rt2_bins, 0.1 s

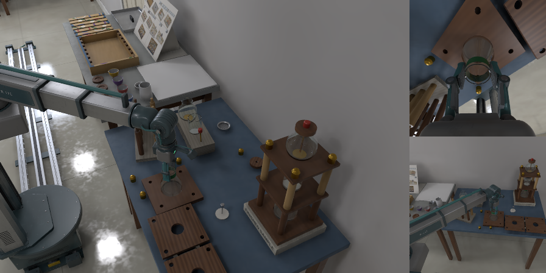R 561 -546 105, 0 1 -100, -71 -71 -1, 43. Camera 297 -1339 1011, 34 66 -67, 89 -46 -1

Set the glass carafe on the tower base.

0 128 128 128 128 128 128 105
